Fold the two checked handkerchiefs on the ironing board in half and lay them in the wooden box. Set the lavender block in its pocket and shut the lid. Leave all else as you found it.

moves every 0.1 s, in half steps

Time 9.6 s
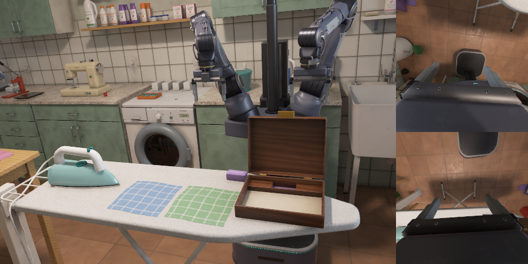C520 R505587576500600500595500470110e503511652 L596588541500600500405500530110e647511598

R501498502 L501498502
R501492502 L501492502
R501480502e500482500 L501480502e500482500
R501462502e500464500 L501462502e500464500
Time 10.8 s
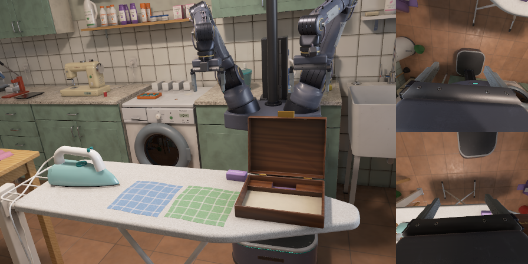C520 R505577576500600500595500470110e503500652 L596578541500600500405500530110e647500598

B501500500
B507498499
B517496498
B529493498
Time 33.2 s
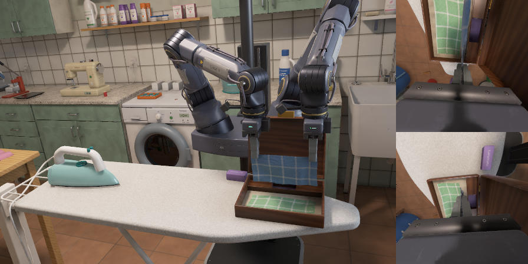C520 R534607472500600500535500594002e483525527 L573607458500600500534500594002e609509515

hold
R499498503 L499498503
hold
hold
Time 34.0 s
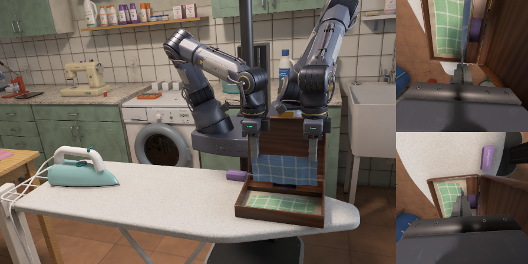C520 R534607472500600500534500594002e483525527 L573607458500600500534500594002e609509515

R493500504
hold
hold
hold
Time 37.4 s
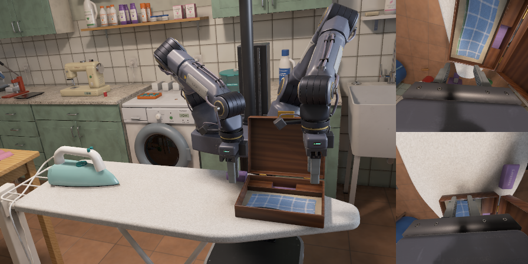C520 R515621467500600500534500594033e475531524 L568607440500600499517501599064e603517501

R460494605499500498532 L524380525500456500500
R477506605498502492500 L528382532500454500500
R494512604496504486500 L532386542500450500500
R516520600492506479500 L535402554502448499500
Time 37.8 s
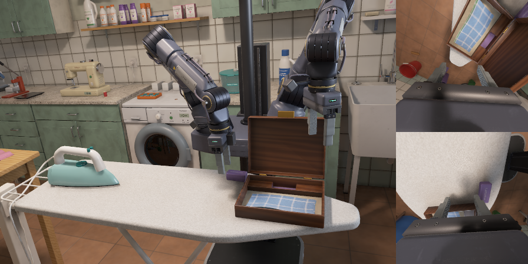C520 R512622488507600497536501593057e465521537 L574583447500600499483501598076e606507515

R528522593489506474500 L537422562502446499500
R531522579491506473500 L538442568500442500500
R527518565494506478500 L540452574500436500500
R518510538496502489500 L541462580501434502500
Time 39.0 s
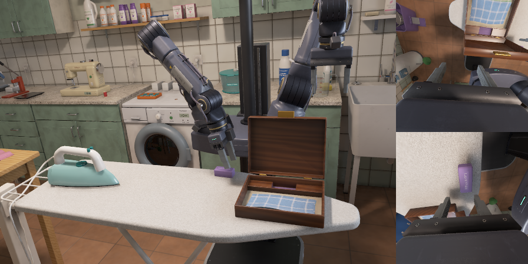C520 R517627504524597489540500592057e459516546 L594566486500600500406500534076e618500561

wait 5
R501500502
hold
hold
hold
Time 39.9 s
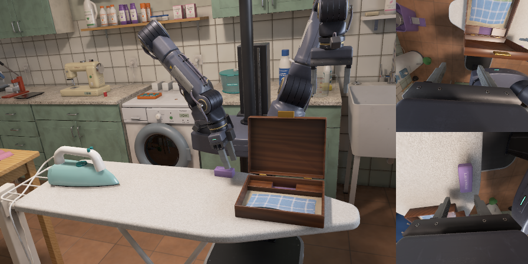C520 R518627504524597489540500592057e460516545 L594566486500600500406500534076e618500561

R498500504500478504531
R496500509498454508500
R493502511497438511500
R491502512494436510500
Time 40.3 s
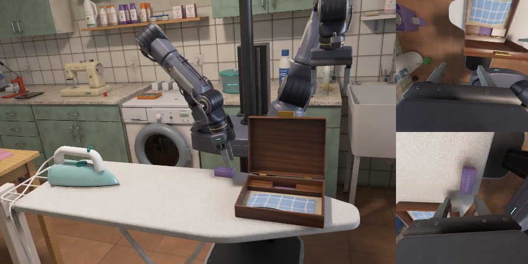C520 R517627505521598494514502599057e457519544 L594566486500600500406500534076e618500560

R491502512494436510500
R491502512496434512500
R491502512496432512500
R491502512496432512500e490518487
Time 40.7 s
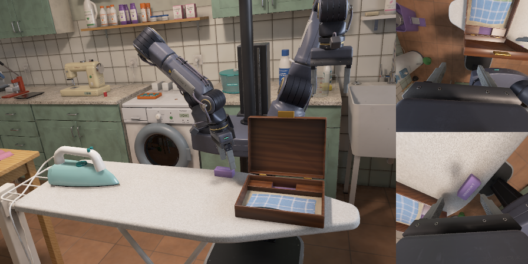C520 R515628507515599500468505594088e455522542 L594566486500600500406500534076e618500561

R491502512496434512500e493516488
R490502511496434512500e496514489
R490502511496434512500
R490502511496436512500
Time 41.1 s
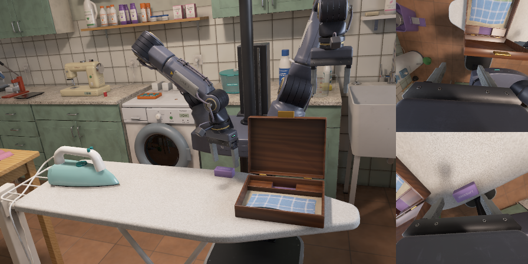C520 R513629508507600501432504573088e454525539 L594566486500600500406500534076e618501561

R493500509496442509500
R495500508498452508500
R496500505499470505500
hold
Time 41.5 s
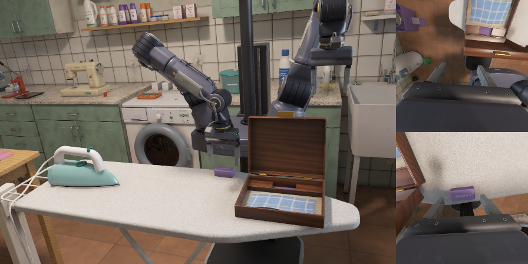C520 R512629510500600501409500541088e454526538 L594566486500600500406500534076e618501561

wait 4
R499498503
hold
hold
hold
R499516503
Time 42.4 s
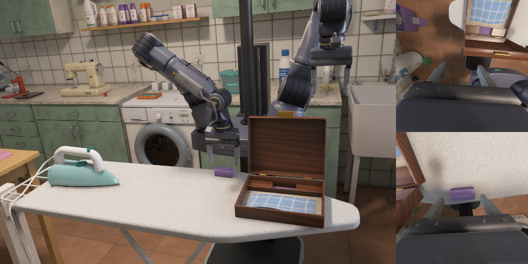C520 R512629510500600500409500541088e454526538 L594566486500600500406500534076e618501561

R500530504
R499536505
R498530504497500499477
R499520503
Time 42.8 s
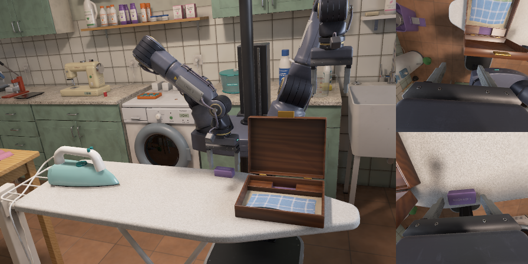C520 R512635510500600500409500541088e455528535 L594566486500600500406500534076e618501561

R499508503
hold
hold
hold
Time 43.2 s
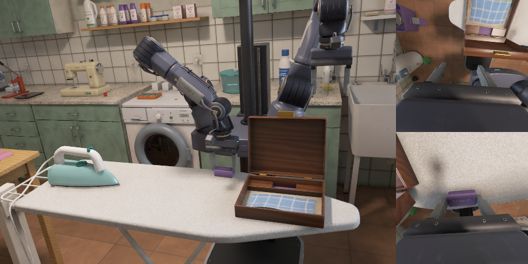C520 R512636510500600500409500541069e455529535 L594566486500600500406500534076e618501561

R497468490
R493438476500500500496
R486430445500496500500
R487446419500492500500
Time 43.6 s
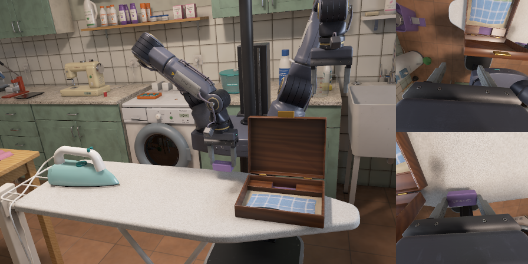C520 R510627505500600499408500540069e454526539 L594566486500600500406500534076e618501561

R503468403500490500500e506532466
R525480401500490500500
R561488419
R591492441
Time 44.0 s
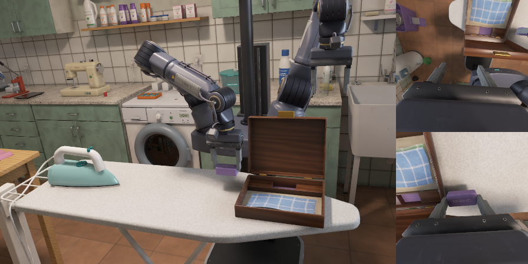C520 R515622485501600501406500534069e458533530 L594566486501600500406501534076e618501561

R607498457
R610498462
R613498463
R607500464
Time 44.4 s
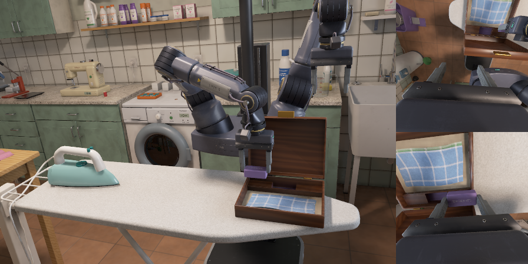C520 R538622477500600500406500534069e477538519 L594566486500600500406500534076e618501561

R595508471
R579516483e566534474
R553526499
R531532509
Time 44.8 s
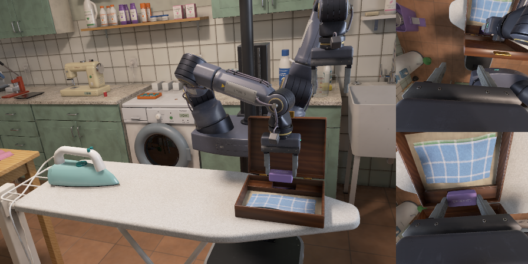C520 R555625473500600500406500534069e492544514 L594566486500600500406500534076e618500561

R511524510
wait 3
R499498503
hold
hold
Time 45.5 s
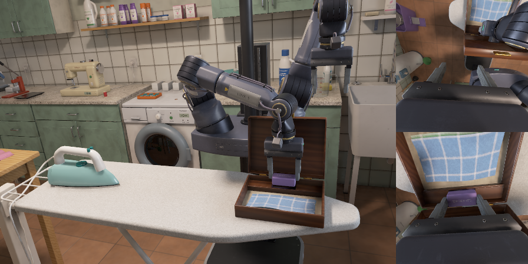C520 R557629474500600500406500534069e493545513 L594566486500600500406500534076e618500561

R500502507
R499508510
R498518508
R498524504
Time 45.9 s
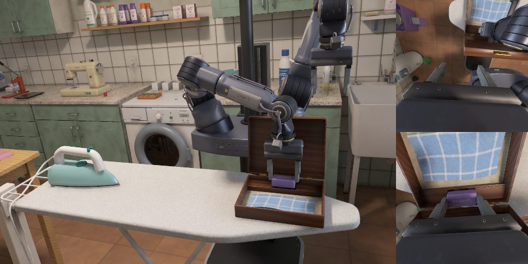C520 R557631475500600500406500534069e493546513 L594566486500600500406500534076e618500561

R499526503501498502500
R499524503
R499514503
hold
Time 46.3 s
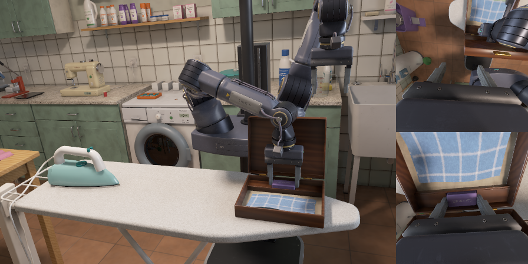C520 R557635475500600500406500534069e494548512 L594566486500600500406500534076e618500561

hold
R499500503500500500515
R499498503
hold
R498494501
R497470499
R492444495
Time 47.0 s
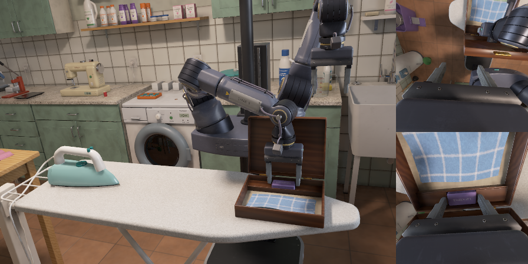C520 R556632474500600500406500533083e494547512 L594566486500600500406500534076e618500561

R474430488
R449436484500502500500
R417446494500506500500
R396462513500508500500e414468531
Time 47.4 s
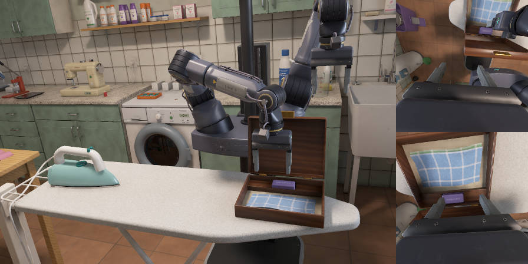C520 R544620472500600500407500536084e486540516 L594566486500600500406500534076e618500561

R386472531500512500500e401466541
R383480542500514500500 L493498504
R379480547500514500500 L472504508
R380484549500514500500 L442510512
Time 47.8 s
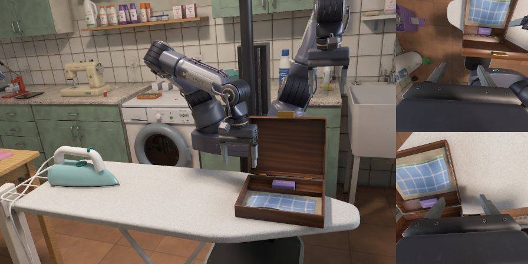C520 R520615480500600500410500544084e465532526 L590567487500600500406500534076e618500560

R382484547501514502500 L422514514
R381484546501514502500 L413514515
R381482546500514500500 L410516517499500503500
R385482545500512500500e440478583 L410516517
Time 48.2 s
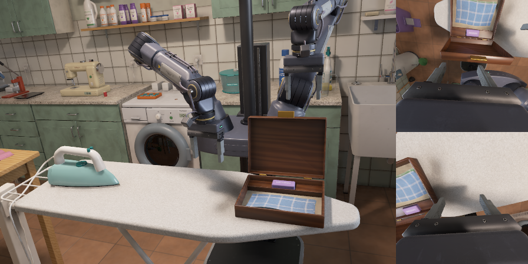C520 R495612488500600499415500553084e450525542 L573570489500600500406500534076e617500554

R406486538500510500500 L423512516
R432490527503508501500 L439510511
R466494513 L466506506
R490498506
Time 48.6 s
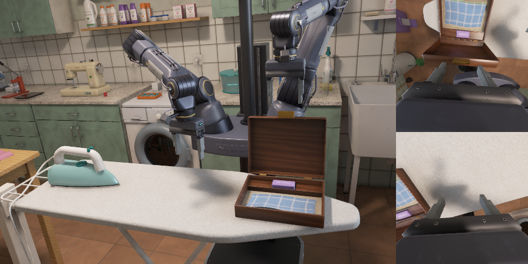C520 R483611492500600500418500557084e443522553 L562572490500600500406500534076e615500547

L501498502
R501498502
hold
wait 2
L503500501
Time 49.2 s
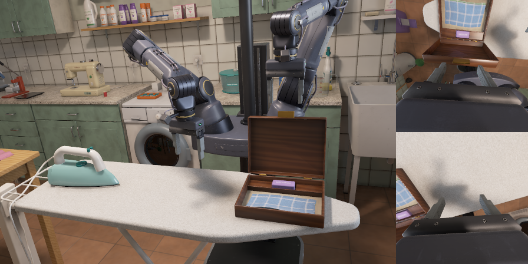C520 R483611493500600501418499557084e443522553 L562572490499600500406500534076e615500547

hold
hold
hold
L501518502
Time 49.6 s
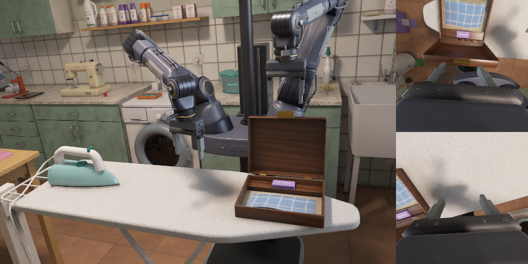C520 R483611493500600501418499557084e443522553 L562572490499600500406500534076e615500547

L501536502
L502544503
L500540504499500498471
L499526503
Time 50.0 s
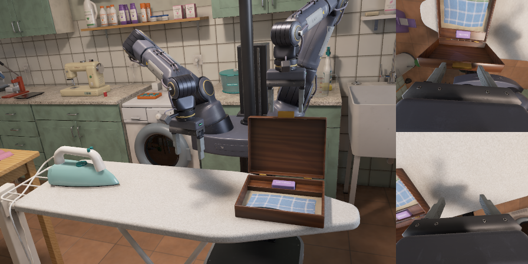C520 R483611492500600501418499557084e443522553 L562579490500600500406500534076e615500545

hold
L501500502
hold
hold
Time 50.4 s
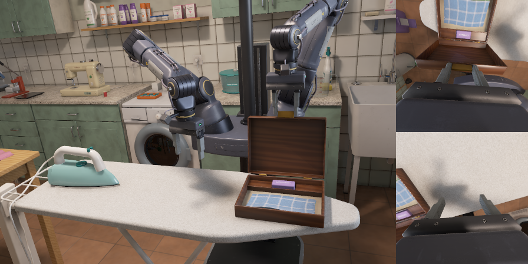C520 R483611493500600501418499557084e443522553 L562582490500600499406501534050e614500545

hold
L491496477
L482492450
L472494426
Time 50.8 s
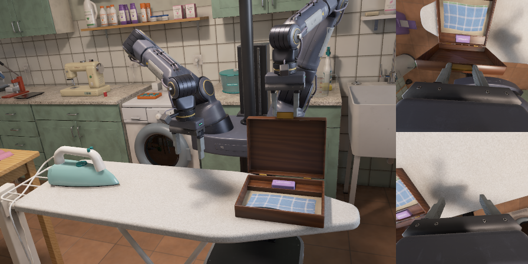C520 R483611493500600500418499557084e443522553 L560581484500600500406500534050e613500540

L465502411500500500500
L462514402e461522404
L461524400e459530401
L463538403
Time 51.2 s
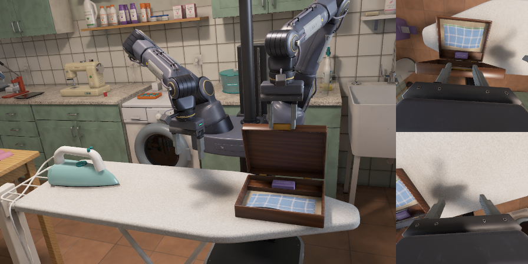C520 R483611492500600500418499557084e443522553 L553583466500600501406500534050e605504521

L463548408
L466562411
L468570419
L473582428
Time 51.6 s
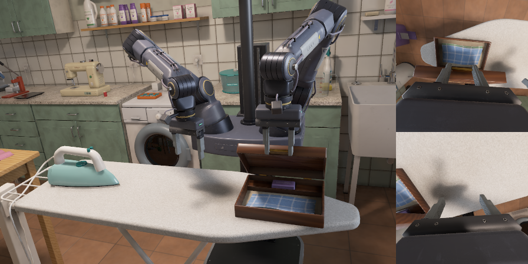C520 R483611492500600500418499557084e443522553 L546597445500600501406500534050e596513504

L475590435
L481594449
L485596460498500501507
L489588474
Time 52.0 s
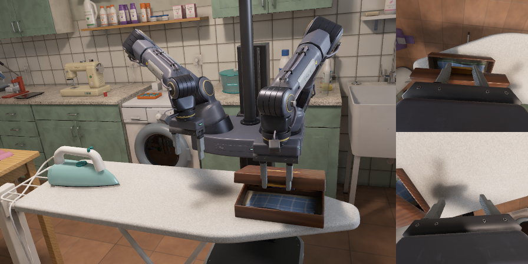C520 R483611492500600500418499557084e443522553 L542616434500600500406500534050e589525491

L494580482
L497566490500500500500
L498552497e494534478
L500536500
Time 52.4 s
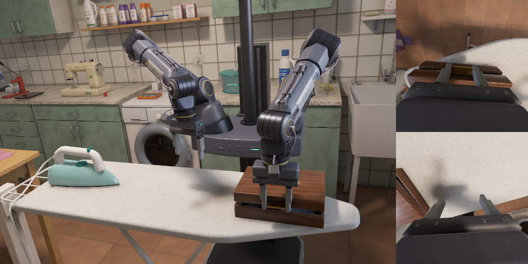C520 R483611493500600500418499557084e443522553 L541629432500600500406500534050e586532486

L501526502
hold
L502504503
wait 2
L502500503500500500526
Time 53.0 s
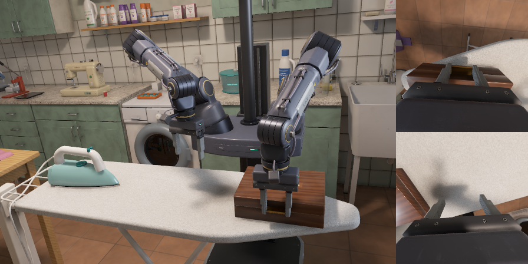C520 R483611493500600500418499557084e443522553 L541631432500600500406500534050e586534485

L502498503
hold
hold
hold
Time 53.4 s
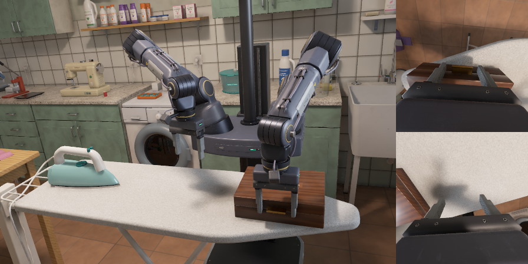C520 R483611493500600501418499557084e444522553 L541631432500600500406500534076e586534485

L498494501
L498470501
L500444500
L506426506
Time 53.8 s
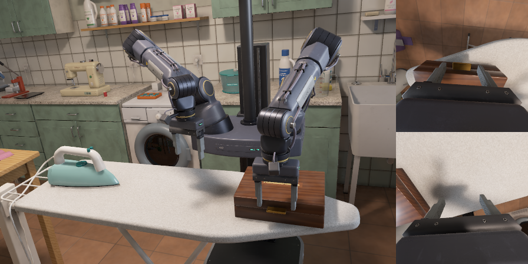C520 R483611492500600501418499557084e444522553 L541626432500600500406500534076e586532486

L516424516
L533430532
L547438544
L555442553
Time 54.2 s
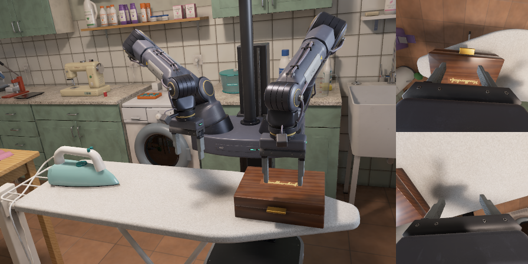C520 R483611493500600501418499557084e444522553 L548610438500600499406500534076e592522494

L555444553
L549452547
L538464536
L520480521
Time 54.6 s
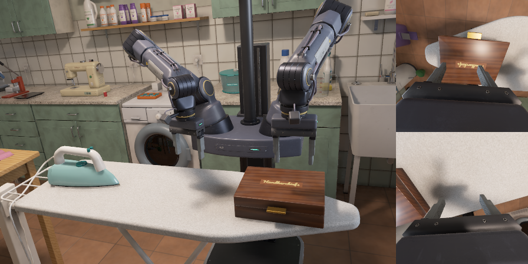C520 R483611493500600501418499557084e443522553 L556602446500600499406500534076e600513505

L508492509
hold
hold
hold
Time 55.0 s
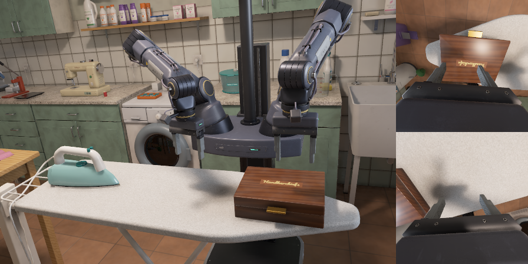C520 R483611492500600501418499557084e443523553 L557601447500600500406500534076e601513506

hold
hold
hold
hold
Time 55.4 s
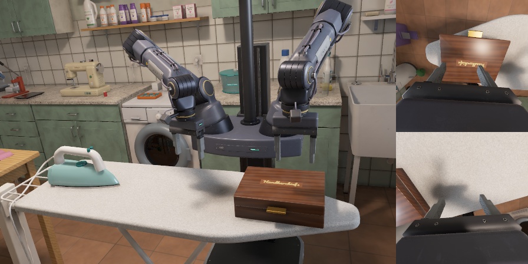C520 R483611492500600501418499557084e443522553 L557601447500600500406500534076e601513506

done
